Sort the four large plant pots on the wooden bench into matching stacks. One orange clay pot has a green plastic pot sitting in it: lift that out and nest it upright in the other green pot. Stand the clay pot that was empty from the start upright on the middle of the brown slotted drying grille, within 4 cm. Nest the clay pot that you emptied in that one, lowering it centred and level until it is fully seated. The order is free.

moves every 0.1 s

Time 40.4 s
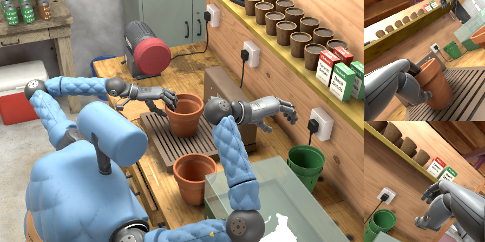C538 R567713525554582521577442527046t517515623i526578625m506579625r485579621e537730443 L485777624559581498419559504028t517476623i525432624m506432625r485421621e360760631

Lt500509500i501490500r499491500
Lr500497500
Lm500498500r500502500
Lr500504500
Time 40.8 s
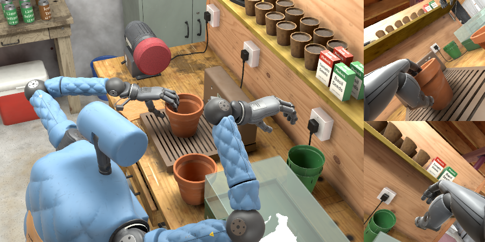C538 R567713525554582521577442527046t517515623i526578625m506579625r485579621e537730443 L485777624559581498419559504047t517485623i526422624m506422625r484413621e360760631

Lr500504500
Lr500504500
L499498499r500504500
Lr500505500
L499497499
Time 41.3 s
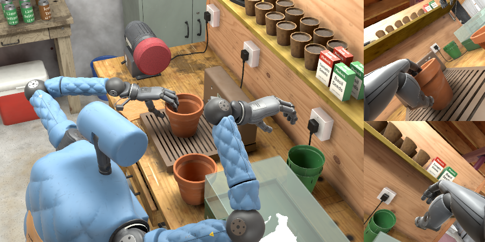C538 R567713525554582521577442527046t517515623i526578625m506579625r485579621e537730443 L485777624559581498419559504048t517485623i526422624m506422625r484420621e360760631

hold
L499497499
hold
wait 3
L499499499
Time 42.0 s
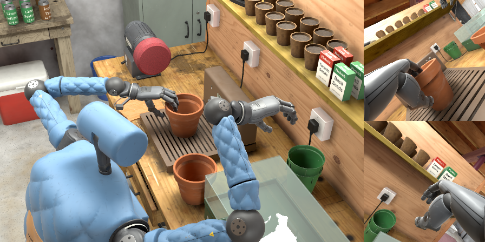C538 R567713525554582521577442527046t517515623i526578625m506579625r485579621e537730443 L485776624559581498419559504048t517485623i526422624m506422625r485421621e360760631

L499499500
hold
hold
L499490499
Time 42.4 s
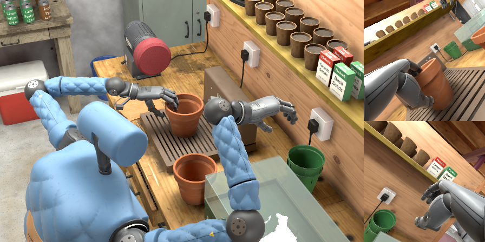C538 R567713525554582521577442527046t517515623i526578625m506579625r485579621e537730443 L485776624559581498419559504048t517485623i526422624m506422625r485421621e360760631

L499478499
L499465499
L500456499t500497501i500502501m500503500r500503500
L501458495497498503500t500495501i500504501m500505500r500505500
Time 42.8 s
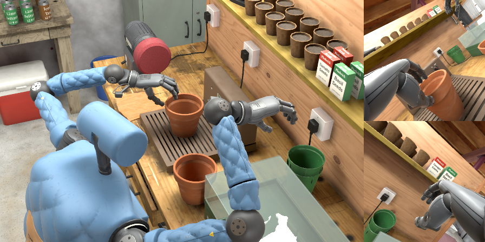C538 R567713525554582521577442527046t517515623i526578625m506579625r485579621e537730443 L485761624558581498419558503045t517484624i526422625m506423625r485423621e364763634

L502467492494496505500t500495500i500504500m500505500
L504481489491494507500t500495500i499506500m500505500r500505500e550525521
L505494485489491509500t500495499i500503500m500501500e549515515
L507499480488490510500t501484497i499509499m500504499
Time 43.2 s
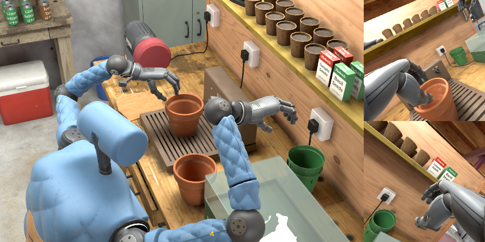C538 R567713525554582521577442527046t517515623i526578625m506579625r485579621e537730443 L487754618549586490413548485033t517477624i526428625m506428625r485428621e383772643

L509500478488490510500t500498500i500502500m500501500r500501500
L511501477488489510500t501489498i499508498m500505499
L511501475488488509500t500506501i500497500m500500501
L512501474489488509500
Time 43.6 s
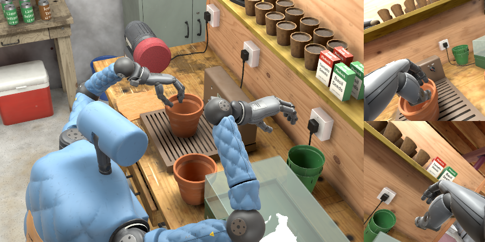C538 R567713525554582521577442527046t517515623i526578625m506579625r485579621e537730443 L492755608539590481412531463024t517471623i525432624m506431625r485429621e404772646

L513501473489488509500m500498500
L514501471489488508500
L514501470489488508500
L515500470489487508500e540482488
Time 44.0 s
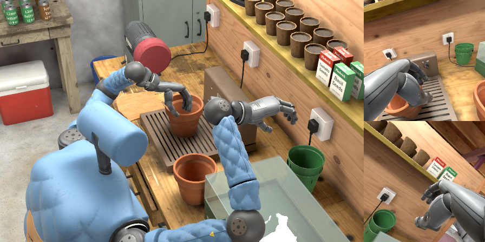C538 R567713525554582521577442527046t517515623i526578625m506579625r485579621e537730443 L499756595532590472419511443031t517476623i526429624m506429624r485429621e424766644

L516501469490487508500e532475487
L516501468490487507500e527471485
L516500468489486507500e523471485
L516501468489486507500e521469482
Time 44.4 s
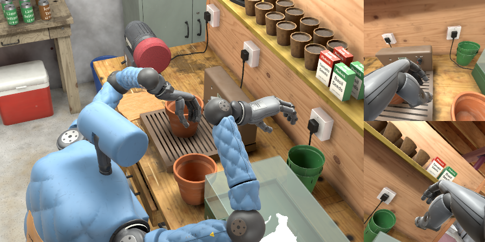C538 R567713525554582521577442527046t517515623i526578625m506579625r485579621e537730443 L507757581529589464432492427031t517476623i526429624m506429624r485429621e437754638

L516501468490487507500e521469480
L516501467490487507500e520471477
L516502468490487507500e523479476
L515508471490487507500e525491478
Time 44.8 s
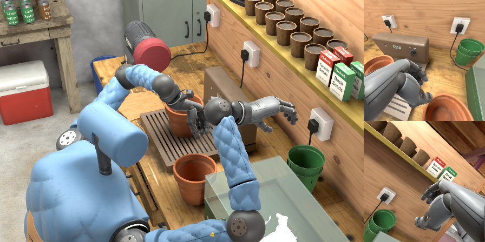C538 R567713525554582521577442527046t517515623i526578625m506579625r485579621e537730443 L515759567527586456450474418031t517476623i526429624m506429624r485429621e447741628

L513516475492489506500
L507517484495494503500
L502516494498498501500
L499509499499499500500
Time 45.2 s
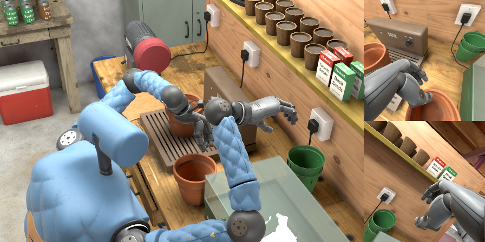C538 R567713525554582521577442527046t517515623i526578625m506579625r485579621e537730443 L518767561527584453459466416031t517476623i526429624m506429624r485429621e454742624

hold
hold
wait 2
L498499501
hold
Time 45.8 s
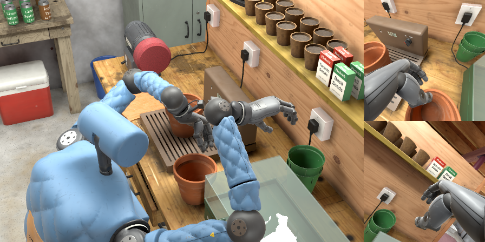C538 R567713525554582521577442527046t517515623i526578625m506579625r485579621e537730443 L518767561528584453459466416031t517476623i526429624m506429624r485429621e454743624

hold
L499499500
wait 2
L499500500
L498502500
L498503500
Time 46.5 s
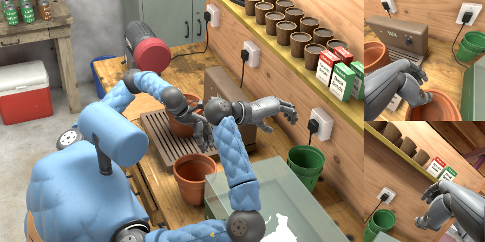C538 R567713525554582521577442527046t517515623i526578625m506579625r485579621e537730443 L518767562528584453459466416031t517476623i526429624m506429624r485429621e454743624

L499504500
L499504500
L498504500
L498503500
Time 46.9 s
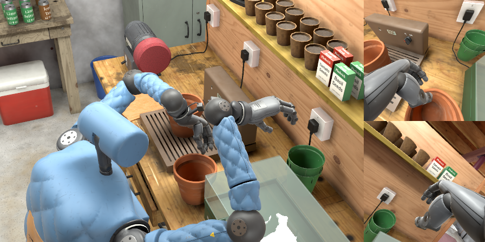C538 R567713525554582521577442527046t517515623i526578625m506579625r485579621e537730443 L518770562528584453459466416031t517476623i526429624m506429624r485429621e454745625

L499503500
L499504499
L498504499
L498504500
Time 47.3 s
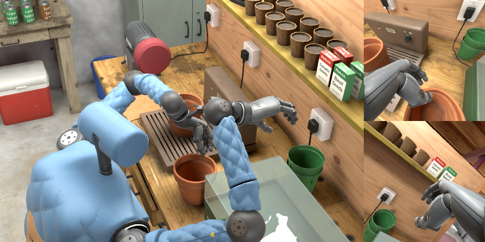C538 R567713525554582521577442527046t517515623i526578625m506579625r485579621e537730443 L518772562528584453459466416031t517476623i526429624m506429624r485429621e454746625

L499504500
L499503500i500501500r500503500
L499503500t500491499i500504500m500502500
L499504500t500498500i500501500r500502500
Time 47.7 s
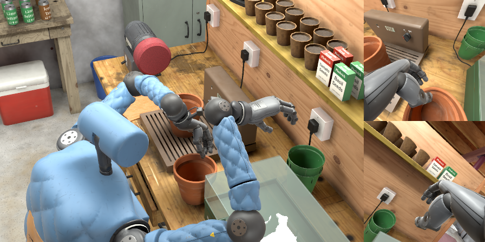C538 R567713525554582521577442527046t517515623i526578625m506579625r485579621e537730443 L518774562528584453459466416029t517475623i526431624m506430624r485431621e454747626

L499504500t500495499i500502500r500501500
L499502500t501485496i499509498m500505499
Lt500499500i500501500m500501500
Lt501492498i500505499m500503499
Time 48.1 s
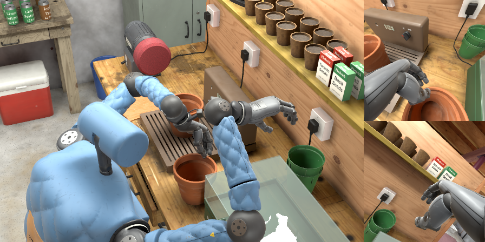C538 R567713525554582521577442527046t517515623i526578625m506579625r485579621e537730443 L518775562528584452459466416014t517465622i525437623m506434624r486432621e454748626

Lt499510502i500496501m500499501
hold
L498502500t499507502i500502501m500503501r500505500
L498506499i500503500m500505500
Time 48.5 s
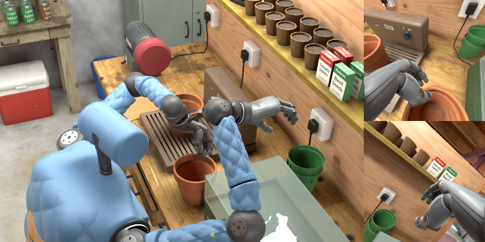C538 R567713525554582521577442527046t517515623i526578625m506579625r485579621e537730443 L518776562528584453459466416023t517473623i525434625m506434625r486433621e454748626

L499508499i500504500m500505500r500505500
L499509500i500505500m500505500r500505500
L498506500m500505500r500505500
L499502500i500505500m500505500r500505500
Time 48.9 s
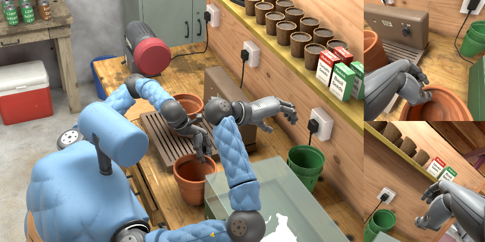C538 R567713525554582521577442527046t517515623i526578625m506579625r485579621e537730443 L518780562528584452459466416017t516473624i525440625m506440625r486440621e454750627

Li500505500m500505500r500505500
Li500505500m500505500r500505500
Li500505500m500501500r500505500
Lt501494499i500502499m500502499r501506500
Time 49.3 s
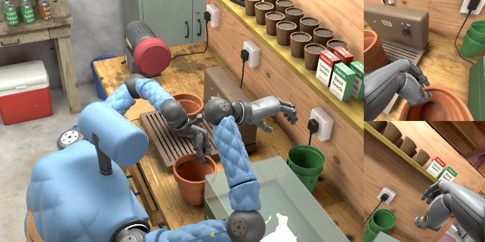C538 R567713525554582521577442527046t517515623i526578625m506579625r485579621e537730443 L518780562528584453459466416012t517473624i524446625m506445625r487446621e454750627

Lt502482495i499507496m500505497
Lt503470489i499513493m500509495
Lt505463483i499517491m500512494r501507497
Lr501509496
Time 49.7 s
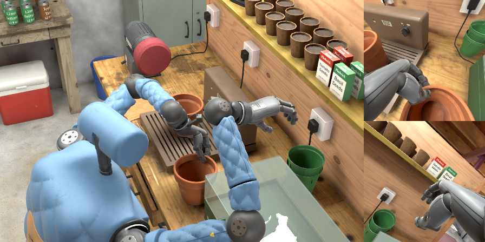C538 R567713525554582521577442527046t517515623i526578625m506579625r485579621e537730443 L518780562527584453459466416003t516467623i524450622m506445624r487448622e454750627

Lt506465483i499516492m500514493
L499495500499500501500
L499488500496500502500m500513494
L499477502495499502500e496492500
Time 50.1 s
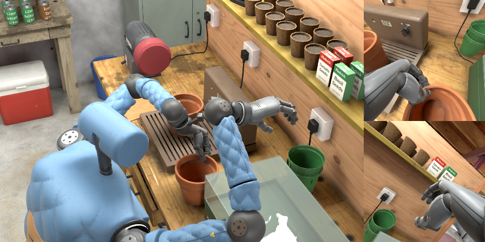C538 R567713525554582521577442527046t517515623i526578625m506579625r485579621e537730443 L518779562526583451459464416003t516468623i524450622m506446625r487450621e454750627

L497465506496497501500e493484499
L494457513496495501500
L491455525497491501500e481478504
L490458535498487501500e472474507
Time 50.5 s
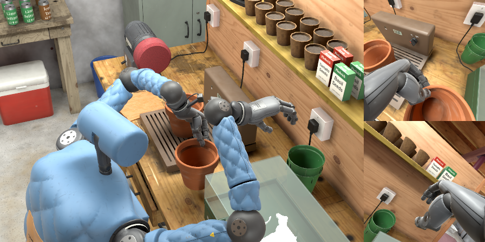C538 R567713525554582521577442527046t517515623i526578625m506579625r485579621e537730443 L516763568529582451466461414004t516468623i524450622m506445625r487450621e449741627

L488461539498485500500e468473506
L487465539498484500500e467476505
L486467540498484500500e468478503
L486469541498484501500e469481502
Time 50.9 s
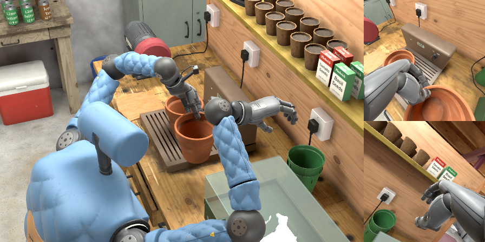C538 R567713525554582521577442527046t517515623i526578625m506579625r485579621e537730443 L511749586541582459488461409004t516468623i524450622m506445625r487450621e434730628

L485470542498483501500e476487501
L485472543498483500500e481494503
L484475543498483500500e484498504
L483477543498482500500e486499503
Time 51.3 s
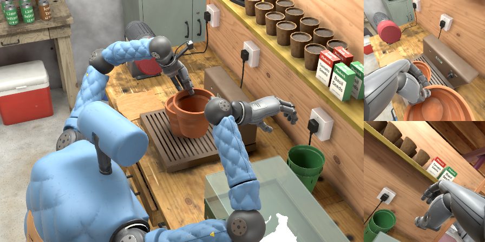C538 R567713525554582521577442527046t517515623i526578625m506579625r485579621e537730443 L505738605550582471512461409004t516468623i524450623m506445625r487450621e424725629

L482479544499482500500e487499503
L481481544499482499500e488501504
L481483544498483499500e486498502
L482487541498484500500e485495499
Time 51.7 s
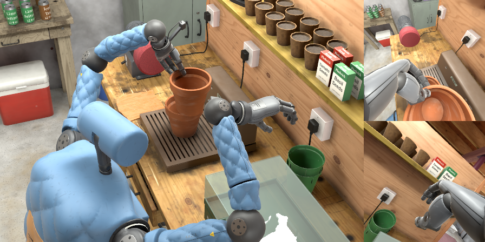C538 R567713525554582521577442527046t517515623i526578625m506579625r485579621e537730443 L497731626556582485536461415004t516468623i524450622m506445625r487449621e417724630

L484490536499485499500e487495498
L488495526499489499500e491499500
L492500515499494499500e495503503
L496502506498497499500t508464483m500514493e498504503
